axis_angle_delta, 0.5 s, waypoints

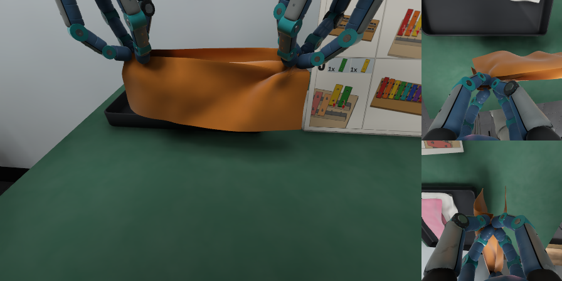R 388 -76 166, 13 14 -98, -67 74 2, 9, tips 0 -12 121, 9 0 120, 0 10 120, -4 0 117. L 388 110 169, 12 -18 -98, 69 -70 21, 3, tips 0 3 124, 10 0 124, 0 -13 117, -12 0 123. Base. Head 4 40. Camera 162 6 226, 76 5 -64, 7 -100 0

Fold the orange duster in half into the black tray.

right position: 5.5 4.4 0.3; rotation: -0.02 -0.99 0.14 6.6; gripper: 0.0; thumb: 0.0 1.6 -1.0; index: -2.1 0.0 -1.5; middle: 0.0 -2.0 -1.4; ring: 1.3 0.0 -0.8
left position: 5.2 4.5 0.3; rotation: 0.05 -0.98 0.17 6.3; gripper: 0.0; thumb: 0.0 -2.3 -1.6; index: -3.2 0.0 -2.4; middle: 0.0 0.7 -0.4; ring: 2.9 0.0 -2.1
base: 0.0 0.0 0.0
head: 0.0 0.1
